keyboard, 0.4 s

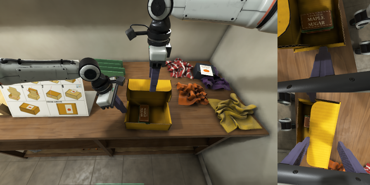R 59 311 337, 0 100 -1, 4 1 100, 78. L -74 451 280, 32 95 0, -4 1 -100, 0. Base. Head 0 49. Camera 535, 0 75 66, 100 0 0

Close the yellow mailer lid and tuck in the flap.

R> f24 s20 i2 x26 L> d1
